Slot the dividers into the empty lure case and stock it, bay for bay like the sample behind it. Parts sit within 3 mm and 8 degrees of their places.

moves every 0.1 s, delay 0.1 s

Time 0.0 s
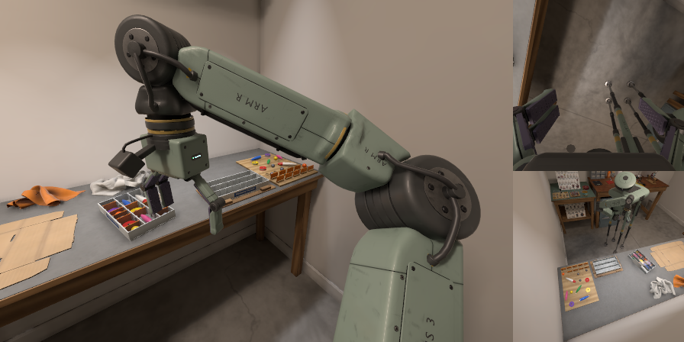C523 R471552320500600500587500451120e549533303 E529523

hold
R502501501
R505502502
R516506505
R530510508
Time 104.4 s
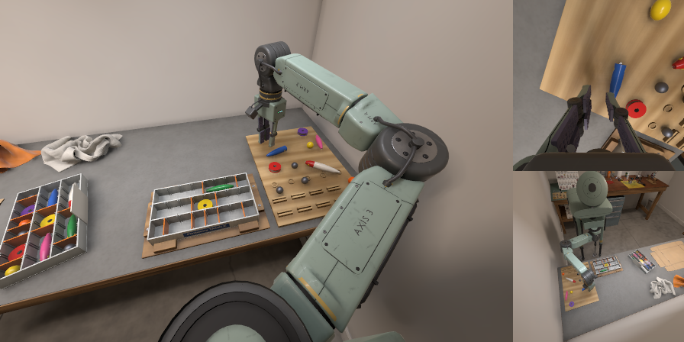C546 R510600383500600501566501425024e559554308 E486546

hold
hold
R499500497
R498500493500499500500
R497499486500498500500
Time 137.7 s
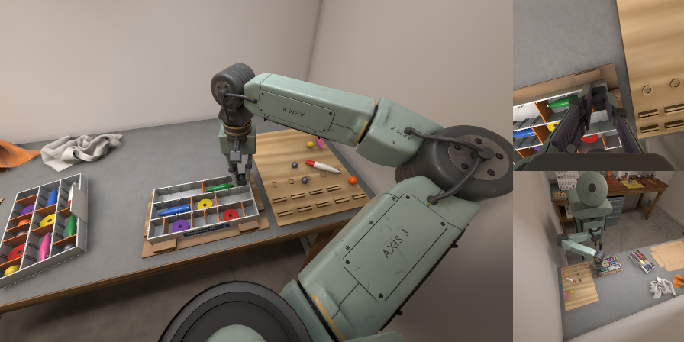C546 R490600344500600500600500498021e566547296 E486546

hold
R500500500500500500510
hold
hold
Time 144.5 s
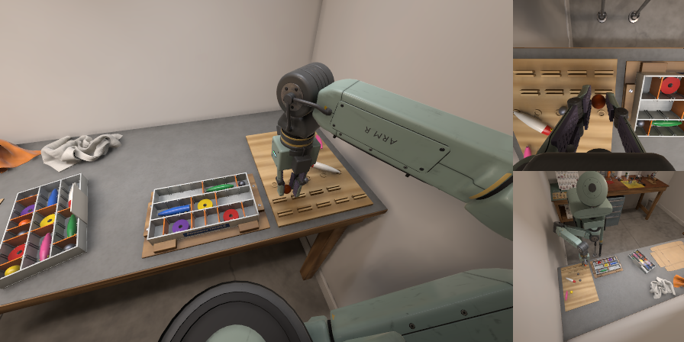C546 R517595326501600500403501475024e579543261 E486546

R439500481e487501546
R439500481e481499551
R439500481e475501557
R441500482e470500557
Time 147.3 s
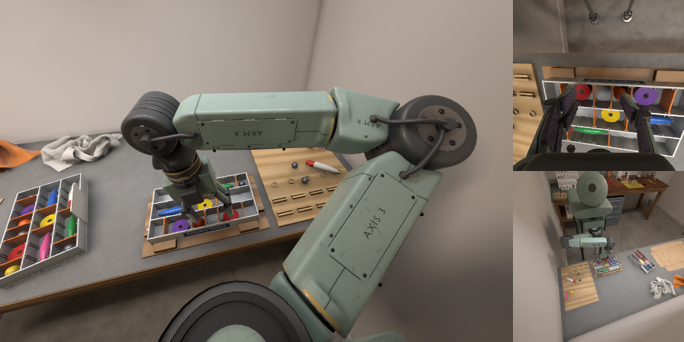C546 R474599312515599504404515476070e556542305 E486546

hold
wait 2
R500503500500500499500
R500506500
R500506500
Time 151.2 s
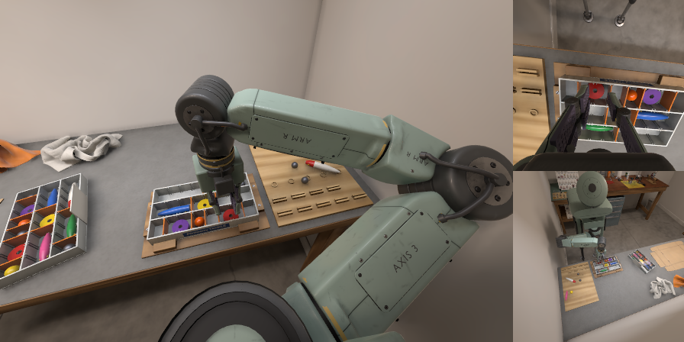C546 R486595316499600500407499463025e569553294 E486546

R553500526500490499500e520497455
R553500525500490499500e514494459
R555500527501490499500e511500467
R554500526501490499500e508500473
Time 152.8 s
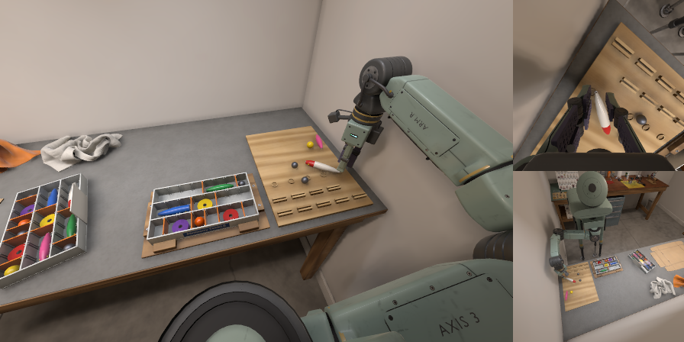C546 R566599354500600500436500423024e582557267 E486546

hold
hold
R500510500
R500520500500501500500
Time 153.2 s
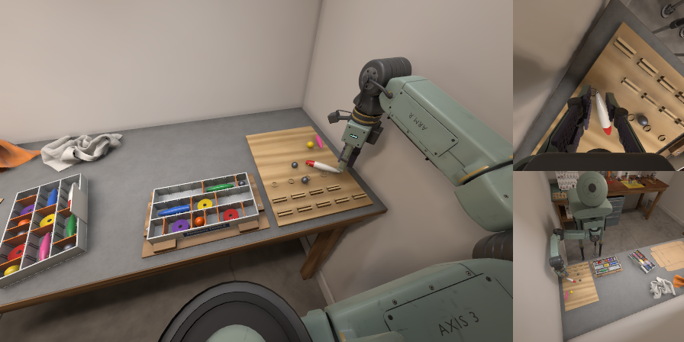C546 R566600354500600500436500423024e582557267 E486546

R500520500
R499512501
R499506500
R500502500
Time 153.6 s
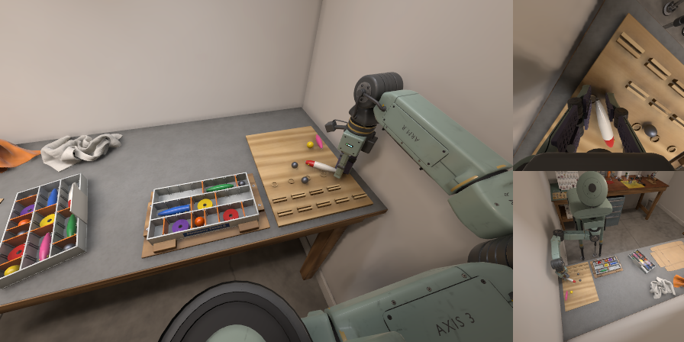C546 R566607354500600500435500424024e583560267 E486546

hold
R500500500500501500476
hold
R500500500500500500500
hold
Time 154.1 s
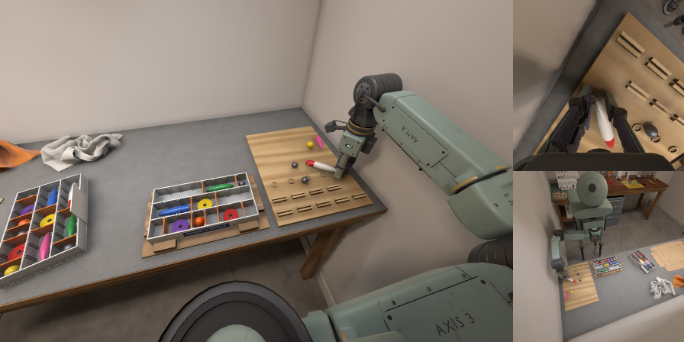C546 R566607354500600500435500424018e583561267 E486546

hold
hold
hold
hold
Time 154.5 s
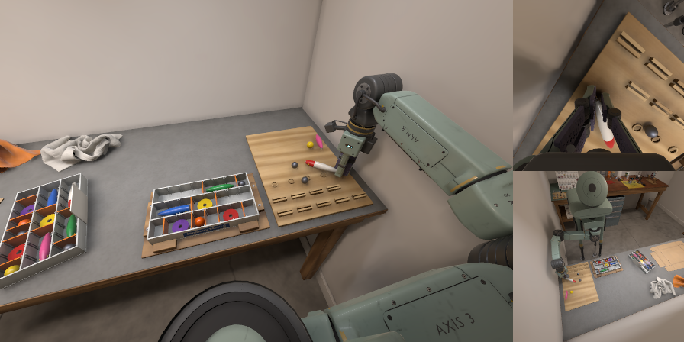C546 R566607354500600500435500424008e583561267 E486546

R500493500
R500485500
R497474499500502500500
R490468498500505500500
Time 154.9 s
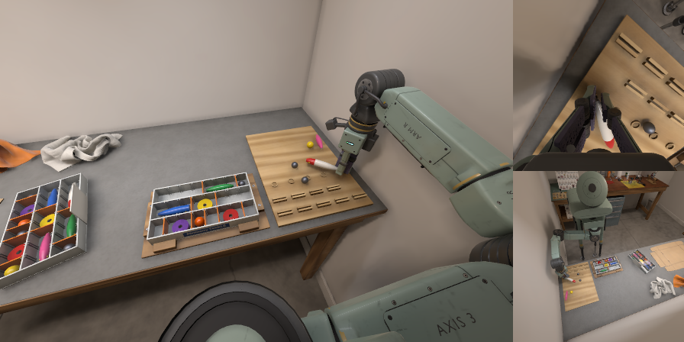C546 R566604354500600500435500424008e583559267 E486546

R476472496500513500500
R461483493500521500500
R450493491499526500500
R443497489499530501500
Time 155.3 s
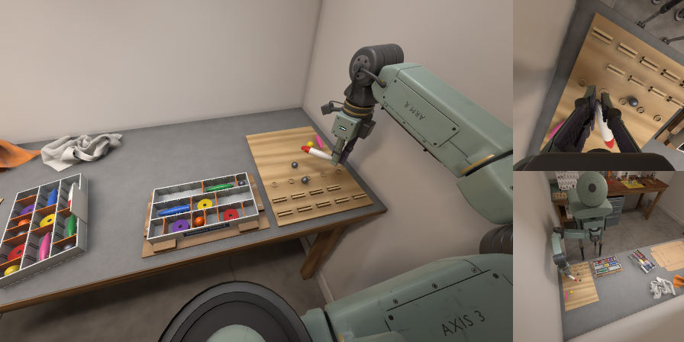C546 R556593353501600501422501438008e581551268 E486546

R440500489500532501500
R440500489500532501500
R440500489500532501500e491489516
R440500489500532501500e491496523
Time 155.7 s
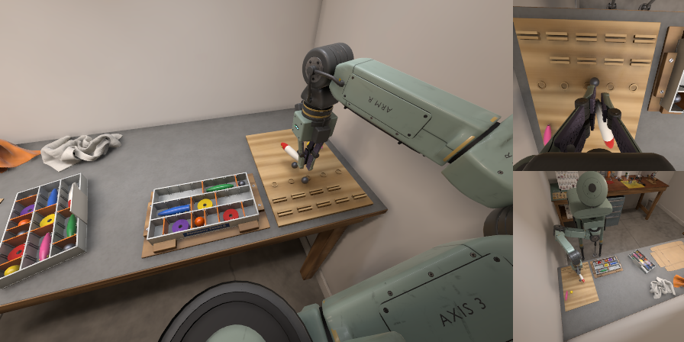C546 R531592348501600500402501479008e576543271 E486546

R440500489500533501500e489500529
R441500489500532501500e487502532
R440500488500532501500e484505537
R442500489500532501500e480501537
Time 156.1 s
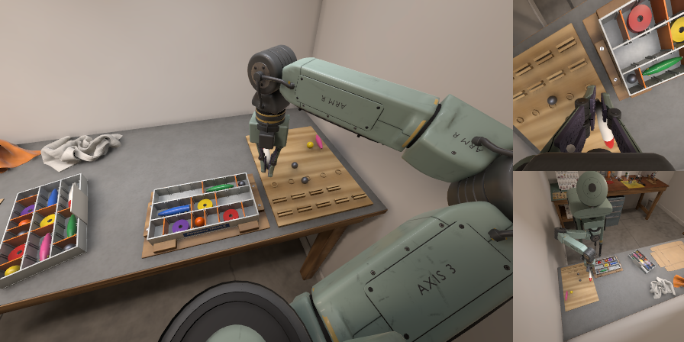C546 R505593343501600500404501526008e571542283 E486546

R441500489500532501500e475500539
R442500489500532500500e471503542
R442500489500532501500e466500540
R440500489500532501500e461499539
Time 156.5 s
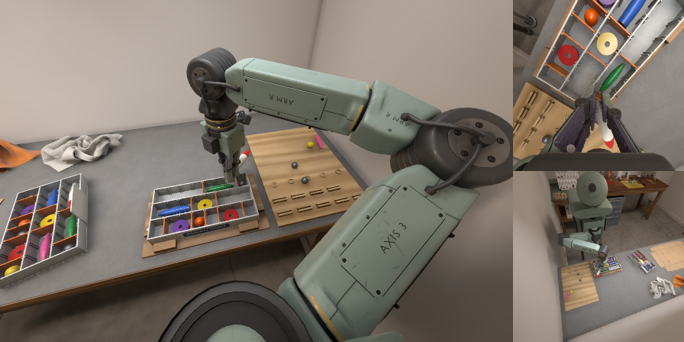C546 R480593338501600500426501568008e561542300 E486546

R441500489500532501500e457492533
R441500489500533501500e454495532
R444500490499531503500e458496525
R446501490497529506500e463484512
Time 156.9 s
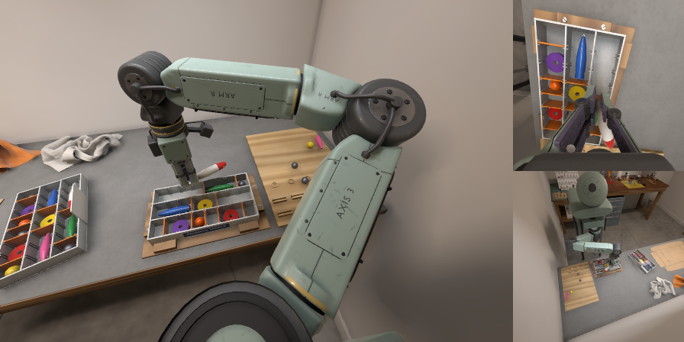C546 R454593333500600500466500594008e542540316 E486546

R458502492496522509500e479466491
R472504495497515512500e495463479
R487506499498508509500e503478483
R497507501499503504500e504494493
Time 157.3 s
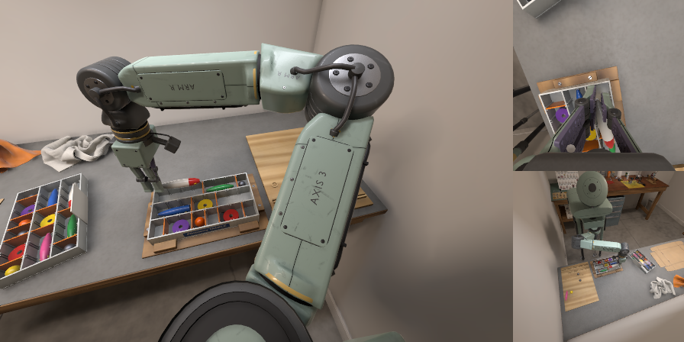C546 R435594329489599496498503600008e531529315 E486546

R501505502e503499498
hold
R501500500
hold
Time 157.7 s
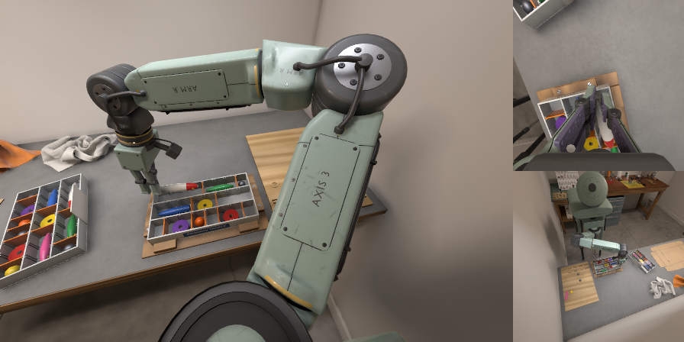C546 R434596329485599496500504600008e532527313 E486546

R501500500500500501500
R502503501500500503500e509509501
R504506501499500505500e515517504
R504507501498500507500e519523505
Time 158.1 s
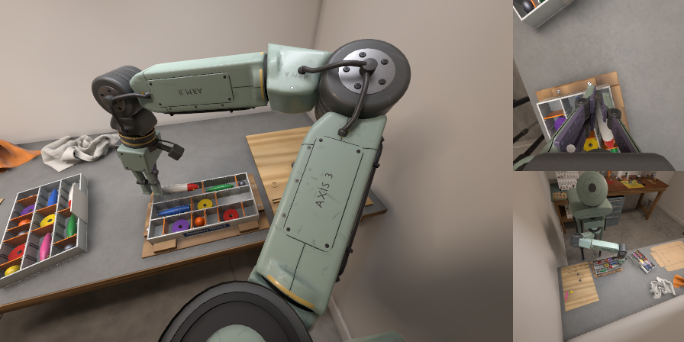C546 R435597329482598496500504600008e533529313 E486546

R503507501498500508500e519524504
R503506501498500507500e516519501
R502505501499500505500e512513500
R501503500499500503500
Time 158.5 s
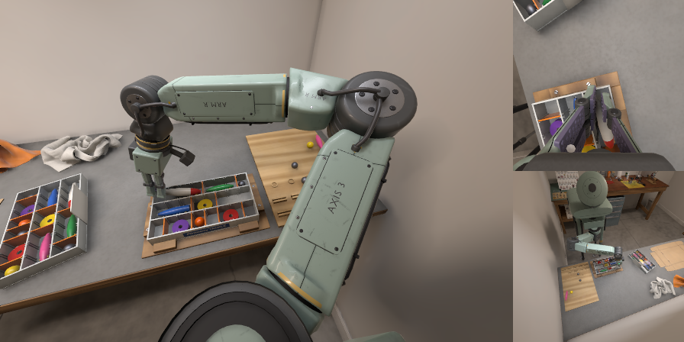C546 R436600330472596493500507600008e541538315 E486546

R501502500499500502500
hold
hold
R500501500
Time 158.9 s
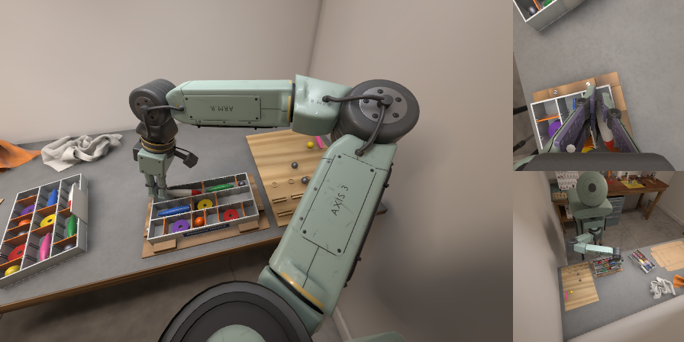C546 R437601330470595492500508600008e544541315 E486546

hold
R500501500500500501510
R500500500500500501505
hold
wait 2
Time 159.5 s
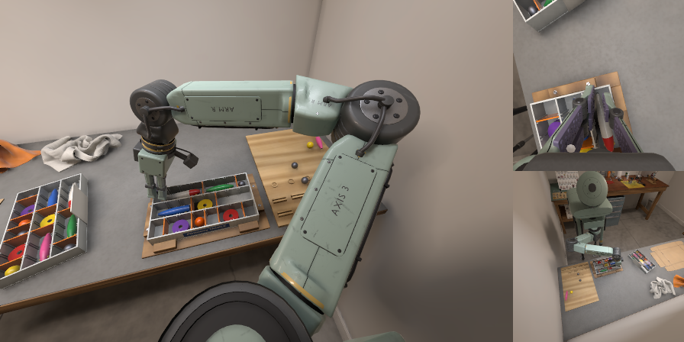C546 R437601330469595492499508600013e544541315 E486546

hold
R501494500501500496500
R504488502502500492526
R513487507504501486500e483479498
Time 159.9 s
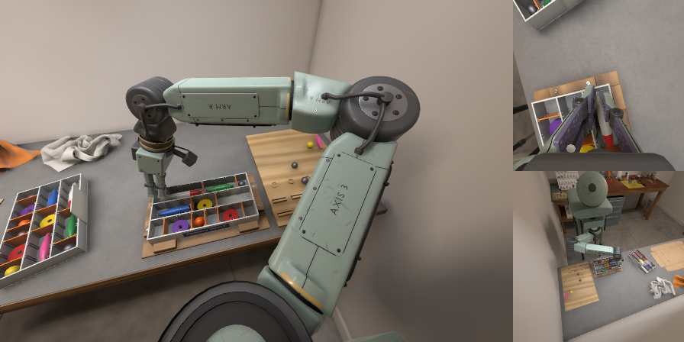C546 R437599330473596493500507600013e543539314 E486546

R524490512505501481500e484483499
R538494519504500482500e498504503
R548498526503500487500e515515500
R554501529501501493500e527513490
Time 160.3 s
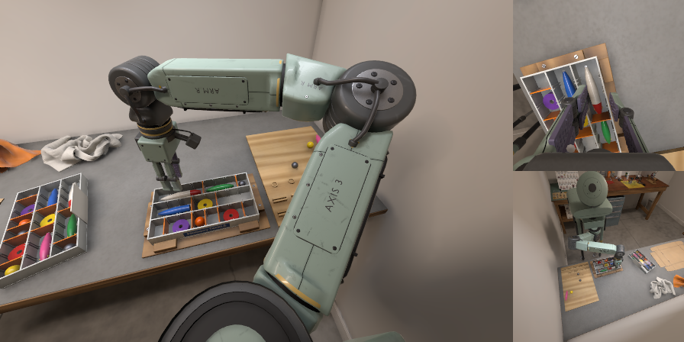C546 R450595337496600499501501600039e539535314 E486546

R554501528e532511483
R555501528e533513481
R554500529e529512481
R554500528e525511482
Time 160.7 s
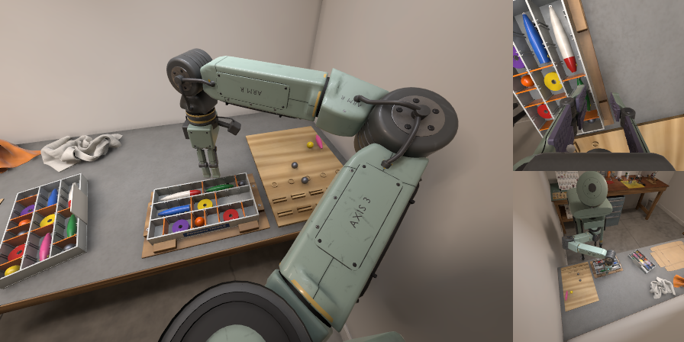C546 R473595349499600499502501600039e551541308 E486546

R554500528
R554501529
R554501529
R553500528
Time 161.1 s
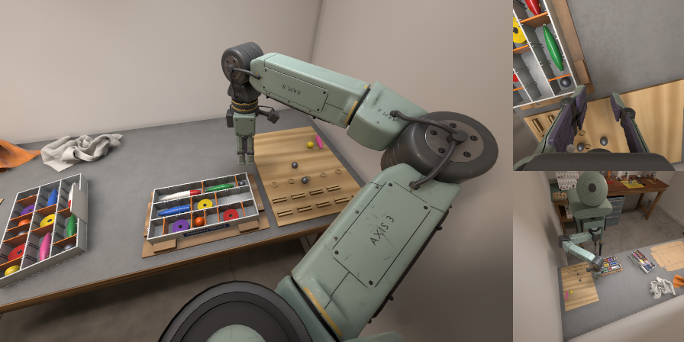C546 R496595361499600499502501600039e561545301 E486546

R554500528
R554500529
R554501529501500499500
R553501529
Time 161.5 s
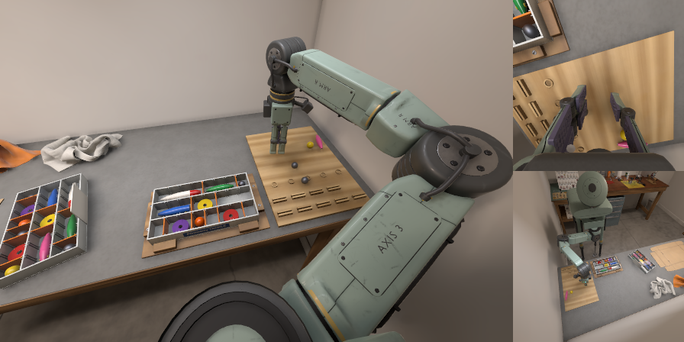C546 R520595374500600499502501600039e566548298 E486546

R551501528
R547506526
R542511523
R529511516
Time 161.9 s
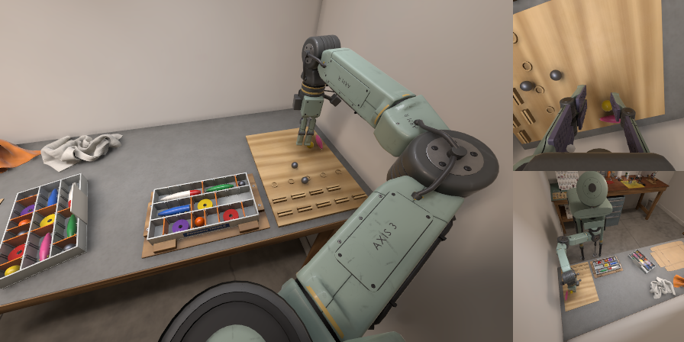C546 R542597385500600499502501600039e565551299 E486546

R515507509
R504503504
hold
hold
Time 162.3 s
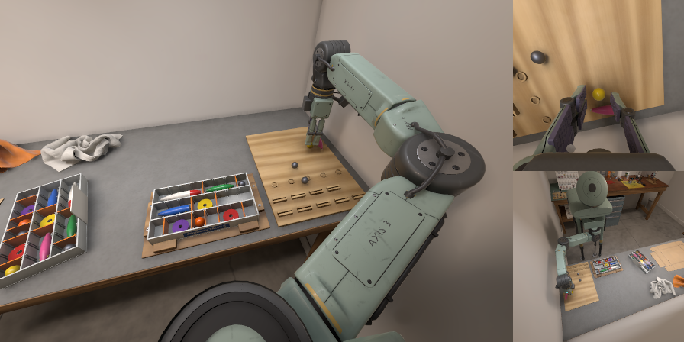C546 R548600388500600500502500600039e565554301 E486546

hold
R499508500
R499516500
R499516500
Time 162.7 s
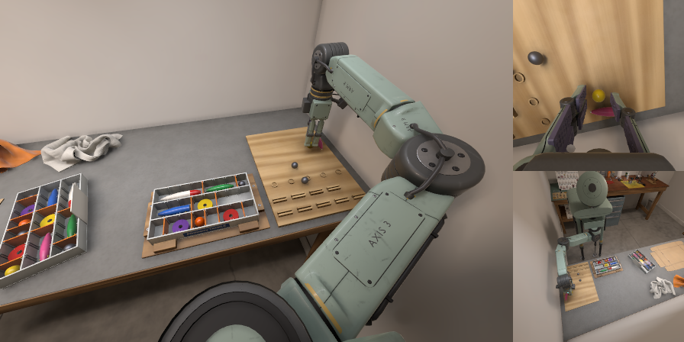C546 R548602388500600500502500600039e565554301 E486546

R499510500
hold
R500502500
R500500500500500500480
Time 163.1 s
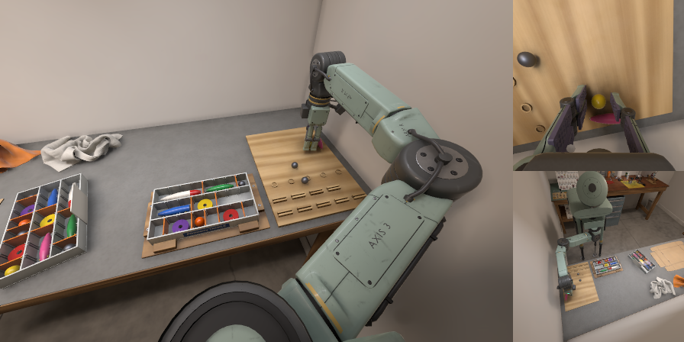C546 R547606388500600500502500600039e566556301 E486546

R500500500
hold
hold
hold
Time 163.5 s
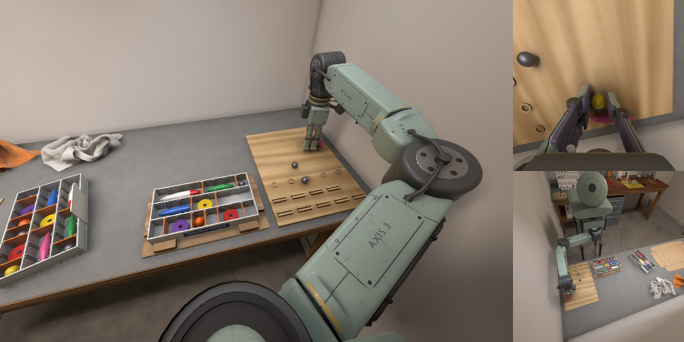C546 R547606388500600500502500600024e566556301 E486546

hold
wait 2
R500492500
R499484499
R496475495500499500500
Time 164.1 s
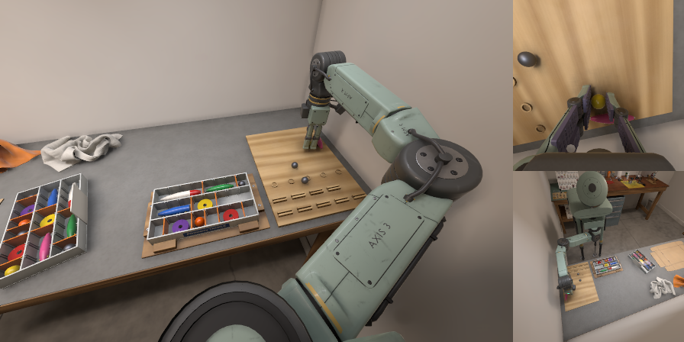C546 R547604388500600500502500600024e566556301 E486546

R491473489500497500500
R482481475500494500500
R472493462500492500500
R466498454500490501500
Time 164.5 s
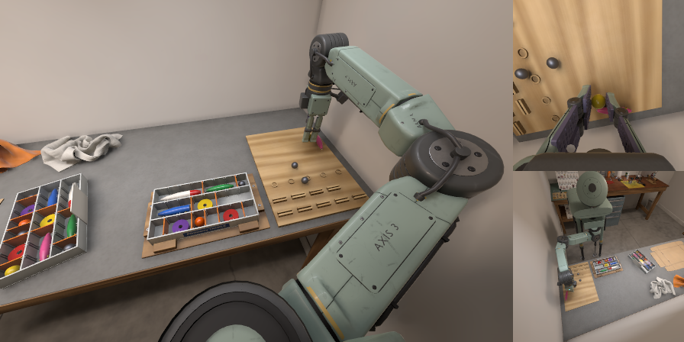C546 R543595383501600500497500600024e567550297 E486546

R464500451499490501500
R462501449498490501500
R461500449498489501500
R462500450499489501500
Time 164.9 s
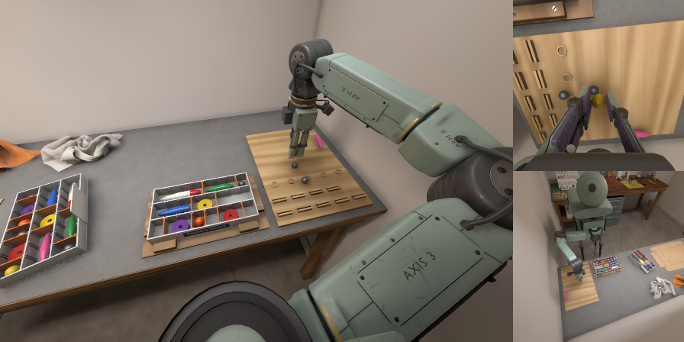C546 R527594362501600501483499598024e573548285 E486546

R462500449499489501500
R461500449499489500500e504499490
R461500449499489500500
R462501450499489501500
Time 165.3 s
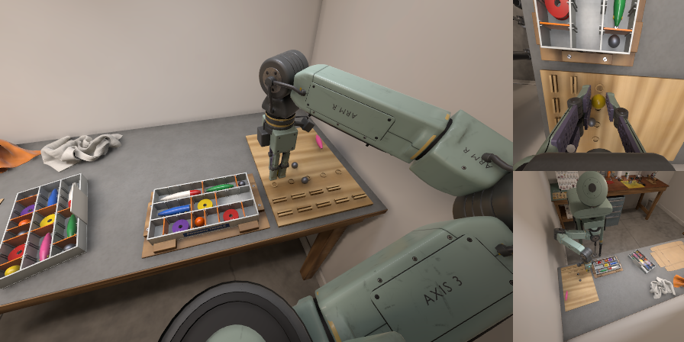C546 R511594340501600501467499594024e575546278 E486546

R465502454499490501500
R473507464499492501500
R482512476499495501500
R491514489
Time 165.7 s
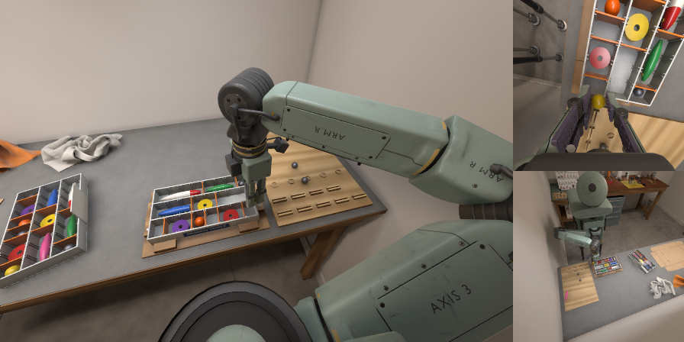C546 R497596321501600501453499588024e575544277 E486546

R497512497
R499507500
hold
hold
